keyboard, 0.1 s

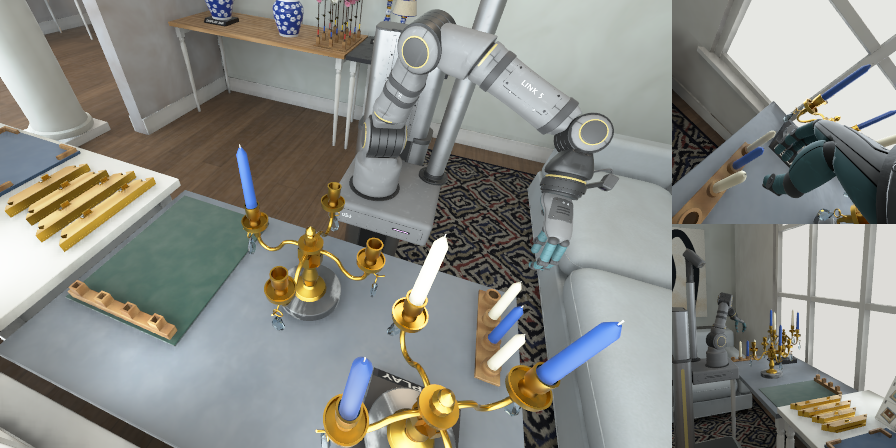R 399 422 371, 0 100 0, -36 0 -93, 29, tips 13 19 105, 21 60 105, 6 60 105. Base. Camera 656, 5 70 71, 100 -7 0

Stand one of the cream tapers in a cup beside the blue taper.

> d1 f13
